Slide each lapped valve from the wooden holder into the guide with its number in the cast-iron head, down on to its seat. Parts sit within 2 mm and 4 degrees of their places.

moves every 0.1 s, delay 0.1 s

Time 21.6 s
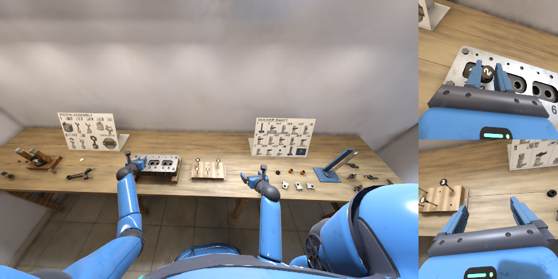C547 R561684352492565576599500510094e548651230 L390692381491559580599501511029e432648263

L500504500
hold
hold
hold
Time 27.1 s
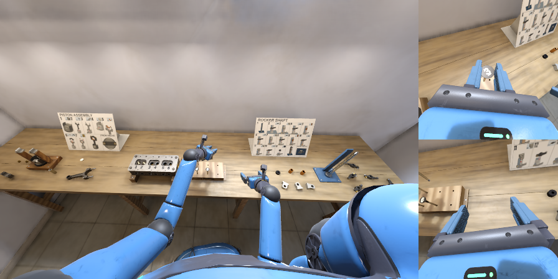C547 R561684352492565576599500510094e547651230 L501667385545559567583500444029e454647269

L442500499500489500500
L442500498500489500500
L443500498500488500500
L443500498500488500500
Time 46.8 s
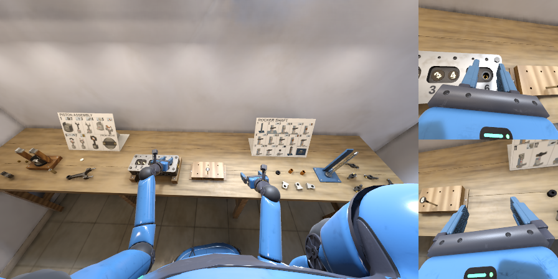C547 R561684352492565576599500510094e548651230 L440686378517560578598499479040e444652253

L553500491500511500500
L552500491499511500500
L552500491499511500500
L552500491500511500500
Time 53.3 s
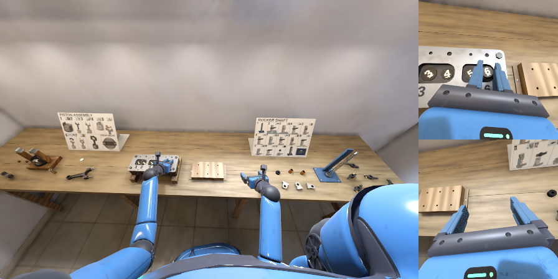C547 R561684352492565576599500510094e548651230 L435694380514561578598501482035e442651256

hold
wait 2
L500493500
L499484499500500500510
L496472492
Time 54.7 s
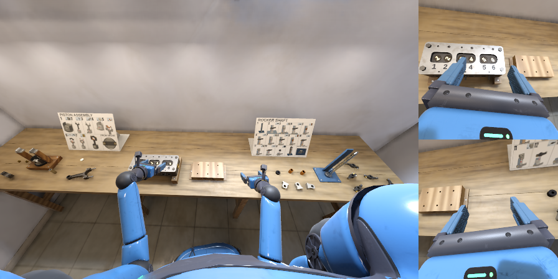C547 R561684352492565576599500510094e548651230 L424668358514564576598500482094e444654243

hold
L500500500
hold
hold
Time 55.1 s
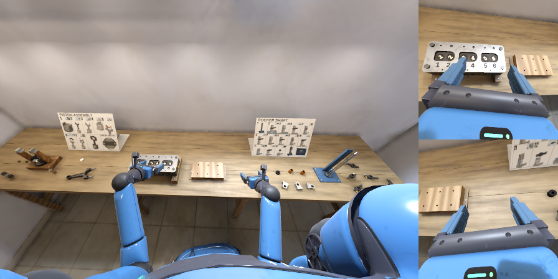C547 R561684352492565576599500510094e548651230 L423667357514564575598500482094e444654242

hold
hold
hold
hold
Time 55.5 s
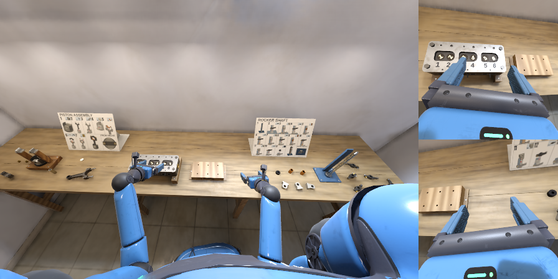C547 R561684352492565576599500510094e548651230 L423667357514564575598500482094e444654242

hold
hold
hold
hold
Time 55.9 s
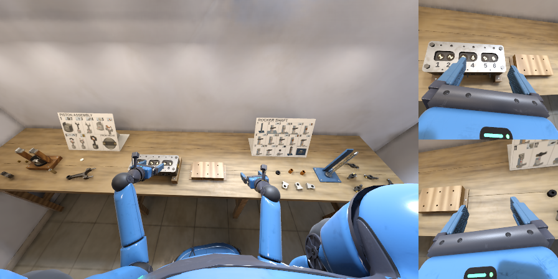C547 R561684352492565576599500510094e548651230 L423667356514564575598500482094e444654242

done
